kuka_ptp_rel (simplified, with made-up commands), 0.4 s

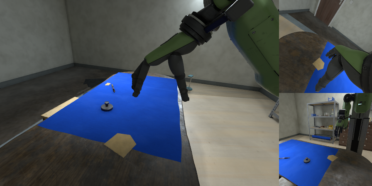R joints -3 2 134 -99 3, 403 -164 810, -8 0 -100, 100 -5 -8, 96, tips 15 -12 123, 21 106 124, 4 106 125, -13 107 122. Torso joints 645. Camera 393 124 939, 18 -89 -42, -97 -23 7

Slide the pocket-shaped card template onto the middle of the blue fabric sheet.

PTP_REL {A1 -0.80, A2 0.23, A3 -2.17, A4 1.86, A5 0.48}
